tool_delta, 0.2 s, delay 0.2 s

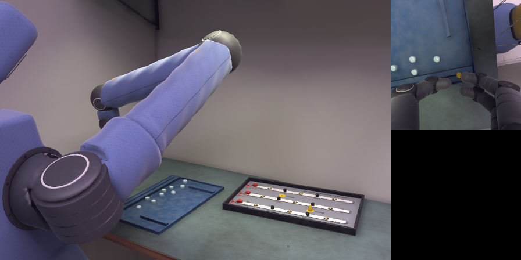R -290 573 1275, 2 100 0, -76 1 -65, 17, tips 0 -20 158, 15 19 160, -15 19 160. Base. Camera 635, -1 26 97, 100 3 0

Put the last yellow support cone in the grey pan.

R491509517500499500501t500500500i500500500m500500500 B500500500
